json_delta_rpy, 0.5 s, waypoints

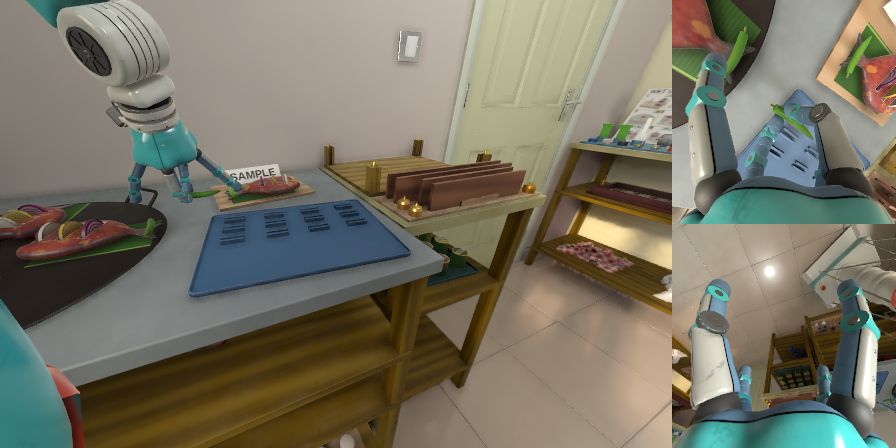R 301 -379 313, 0 0 -100, 0 100 0, 126, tips 0 -73 123, 72 0 123, 0 72 123, -72 0 123. L 292 516 77, 22 33 -92, 48 78 39, 6, tips 0 10 123, 75 0 122, 0 -10 123, -82 0 119. Base. Head 40 27. Camera 146 59 222, 68 57 -45, 64 -77 0

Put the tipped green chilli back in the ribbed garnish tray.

{"right": {"position": {"x": 0.7, "y": -0.2, "z": -0.1}, "index": {"index_x": -0.1, "index_y": 0.0, "index_z": 0.0}}, "left": {"position": {"x": 21.3, "y": -44.2, "z": -25.9}, "rotation": {"roll": 5.9, "pitch": -3.6, "yaw": -1.5}, "grip": 0.00, "thumb": {"thumb_x": 0.0, "thumb_y": -8.6, "thumb_z": -4.5}, "index": {"index_x": -0.1, "index_y": 0.0, "index_z": 0.1}, "middle": {"middle_x": 0.0, "middle_y": 12.7, "middle_z": -7.5}, "ring": {"ring_x": -2.7, "ring_y": 0.0, "ring_z": -2.1}}, "base": {"forward": 0.0, "left": 0.1, "turn_left": 0.0}}
